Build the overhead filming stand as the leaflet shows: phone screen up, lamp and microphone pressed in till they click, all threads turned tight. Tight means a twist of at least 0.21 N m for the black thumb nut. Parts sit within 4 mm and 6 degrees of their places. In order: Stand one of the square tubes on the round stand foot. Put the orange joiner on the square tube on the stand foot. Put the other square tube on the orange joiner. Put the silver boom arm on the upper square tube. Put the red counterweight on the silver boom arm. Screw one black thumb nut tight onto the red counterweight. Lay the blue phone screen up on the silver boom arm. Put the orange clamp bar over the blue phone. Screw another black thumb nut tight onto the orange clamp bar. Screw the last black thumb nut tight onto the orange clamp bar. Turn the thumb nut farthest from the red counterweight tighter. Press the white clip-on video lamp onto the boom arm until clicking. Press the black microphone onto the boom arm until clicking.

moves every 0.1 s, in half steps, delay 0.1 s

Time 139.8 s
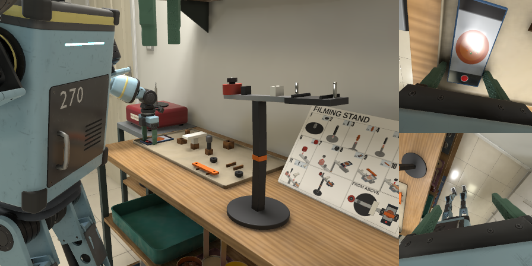C516 R487504390500600500477500403110e443485339 L443624640502600500562499422080e387535596

L500502500
hold
L500502500500500500460
L500502500500500500460
L501502498500500500460
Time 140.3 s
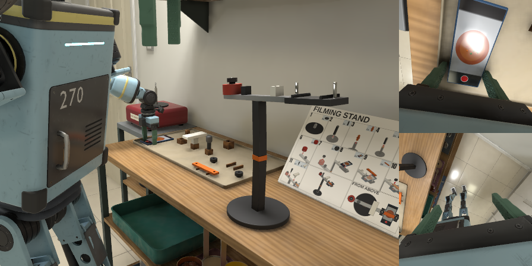C516 R487505390500600500477500403110e443485339 L443624640501600501562500422072e387535596

L501502498498500499490
L501498498498500499490
L500480500500500500490
L501458498
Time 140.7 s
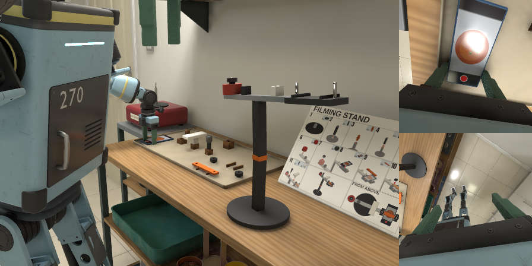C516 R487505390500600500477500403110e443485339 L443624640501600500562499422071e387535596

L508446491
L515442478
L528442460498502499500e491454504
L539446441e496454507
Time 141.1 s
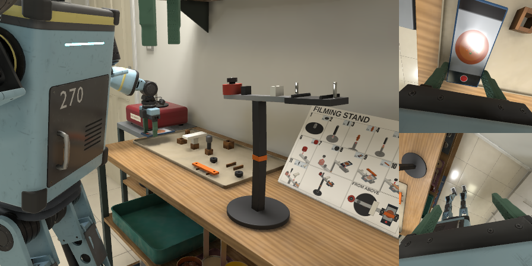C516 R487504390500600500477500403110e443485339 L445612637501600500562499422071e385530597

L548454429
L551462421498502499500
L549470415498502499500
L550474413e512498507
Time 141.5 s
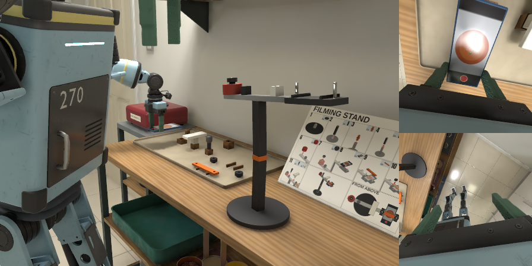C516 R487505390500600500477500403110e443485339 L455603621502600499561498421071e385522598

L548478412498502499500e514504508
L544480412497502498500e522504510
L538482414e524502511
L533482420498502499500e524502511
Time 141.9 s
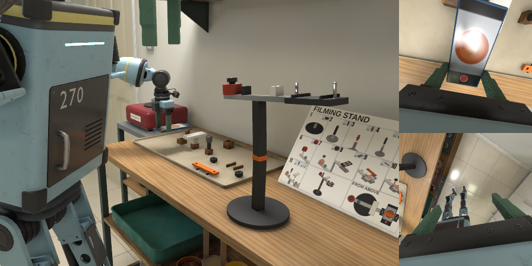C516 R487505390500600500477500403110e443485339 L465598602502600498560497420071e388522600

L525484429e525502510
L519488444498502499500
L510492467
hold
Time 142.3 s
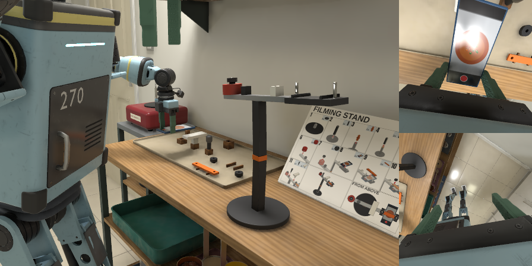C516 R487505390500600500477500403110e443485338 L470596588502600497559496420071e393522602

hold
hold
B501500500
B505496500
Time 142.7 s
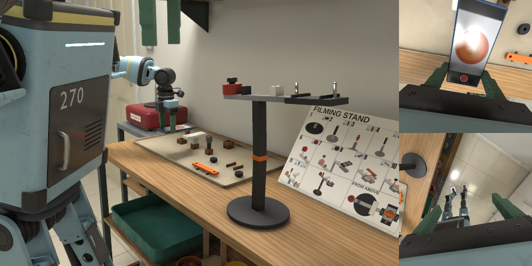C516 R487504390500600500477500403110e443485338 L470595587503600497559496420071e394522602

B514489500
B524480499
B533474499
B539470499
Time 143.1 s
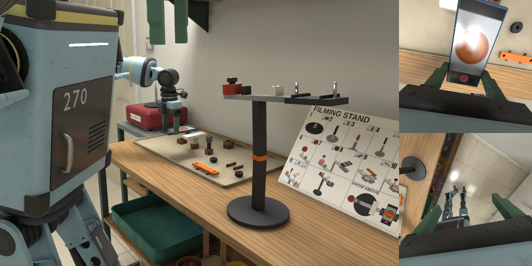C516 R492504384500600500477500403110e447485333 L475596581503600496559495420071e398522597

B541468500
B539468499
B535472499
L498498499501500498500 B529477499
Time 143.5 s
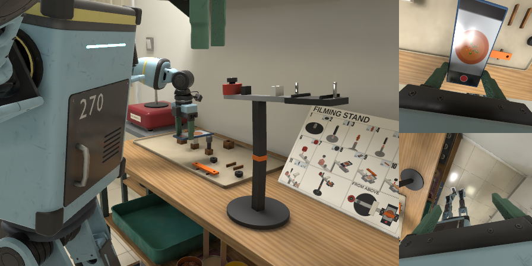C516 R507505366500600500477500403110e461485316 L490595563502600497559496419071e412522580

L499500502 B521484500
B511492500
hold
hold
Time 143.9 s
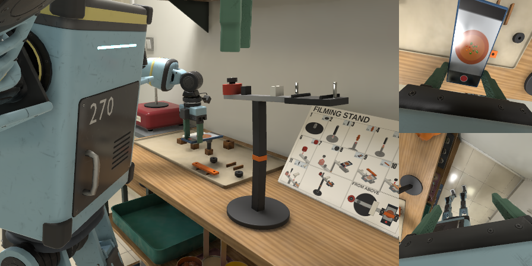C516 R513505357500600501477501403110e468485306 L496595555503600497559496419071e420522571

hold
hold
hold
hold
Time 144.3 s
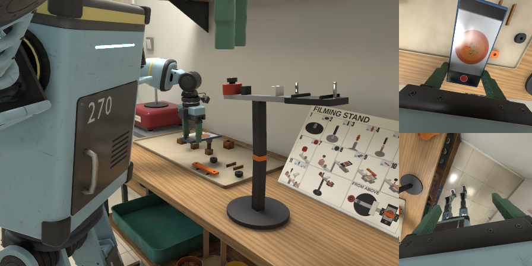C516 R512505359500600500477500403110e468485307 L495596556503600497559496419071e420522571

hold
L503496499
L523480492
L547462483
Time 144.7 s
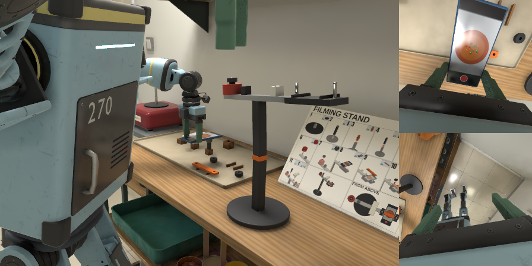C516 R512504359500600500477500403110e468485307 L496595555503600497559496419071e420522571

L565446475500502500500e564498521
L574438471498502499500e574502520
L578434469498502499500e584496519
L577432466498502499500e589490514
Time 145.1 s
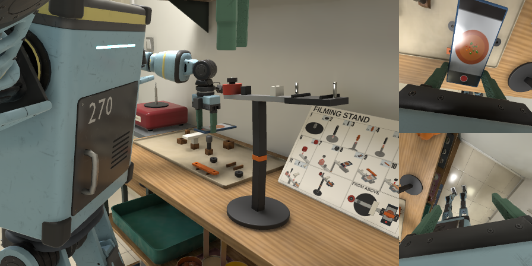C516 R512505358500600500477500403110e468485307 L510583550503600496558495419071e433521575

L578430462e591484511
L577432459498502499500e595484504
L576430456
L571432453
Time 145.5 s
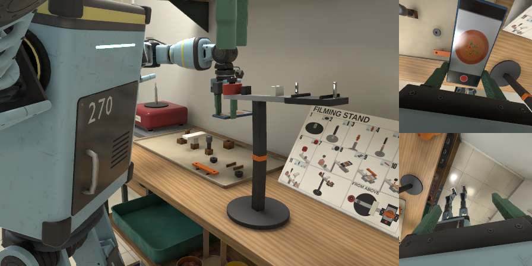C516 R512504358500600500477500403110e468485307 L527568541503600495557494418071e452519577

L568430447499502497500
L565432440
L559434435498502499500
L554434430498502499500
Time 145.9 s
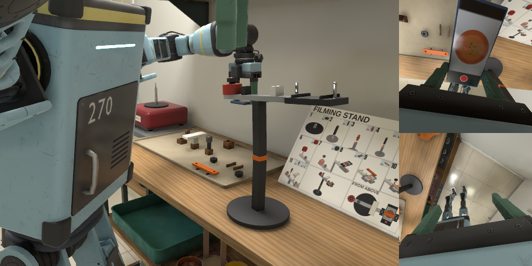C516 R512504358500600500477500403110e468485307 L541554529503600495556494417071e472513574

L549434427498502499500
L543438421498502499500
L537442415e571458458
L533444411499502497500e567452451
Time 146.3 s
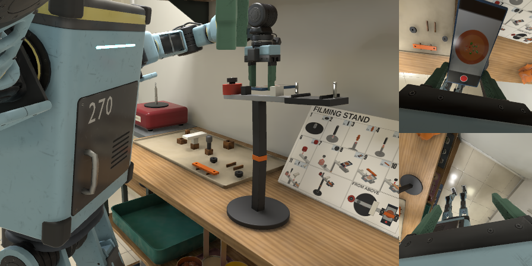C516 R512505358500600500477500403110e468485307 L551540512503600493555492417071e490505567

L528446408
L523450405498502499500
L519454400
L512458399498502499500
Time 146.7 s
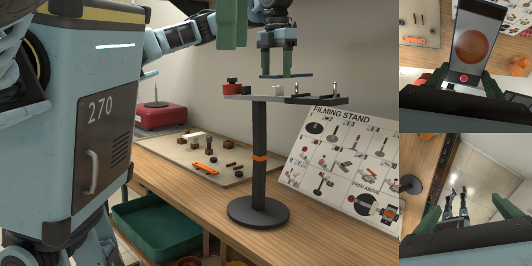C516 R512505358500600500477500403110e468485307 L557529492504600493554492416071e505496555

L509464397
L506466395497502498500e543462430
L502472393
L499474393498502499500
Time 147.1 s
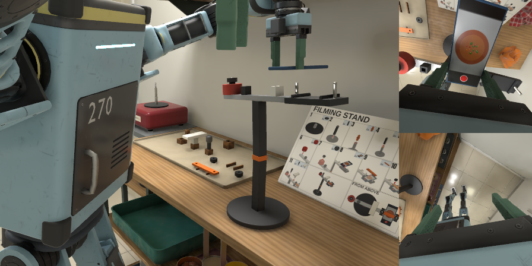C516 R512505358500600500477500403110e468485307 L558521470504600491553490416071e516489540

L498482392498502499500
L495486393498502499500
L493496397498502499500e524482422
L491506404497502498500e518486429
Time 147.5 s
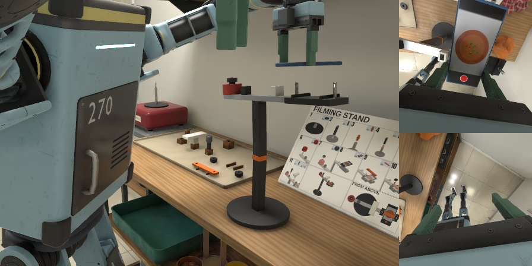C516 R512505358500600500477500403110e468485307 L557518446504599490552490415071e523484523

L493520424497502498500e515498446
L494530446
L500546472500502500500
L503546488
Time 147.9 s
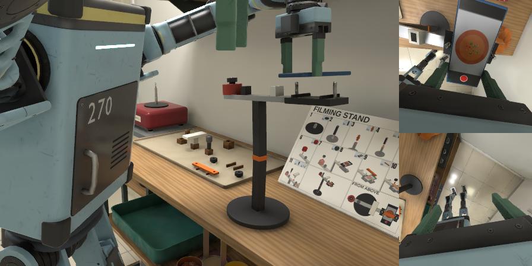C516 R512505358500600500477500403110e468485307 L555524431504599489551488415071e527483510

L502530497
hold
hold
hold
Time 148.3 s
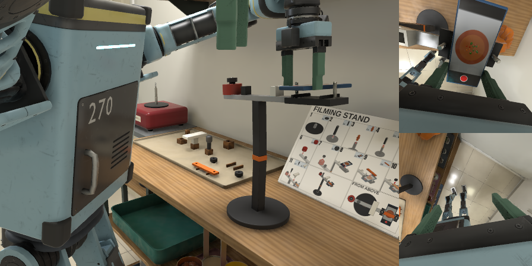C516 R512504358500600500477500403110e468485307 L556529431504599489550488414071e528486510

hold
L498502499
L497504498501498498500
L497506498
L499508497501500498500
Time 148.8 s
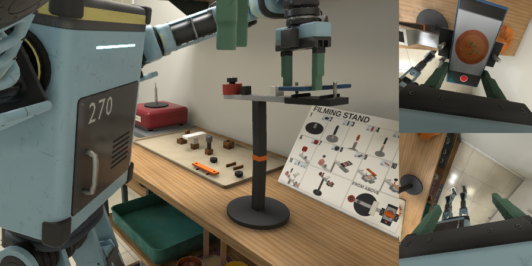C516 R512505358500600500477500403110e468485307 L555529430504599489551488415071e528486509

hold
hold
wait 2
L498500499
L498502499
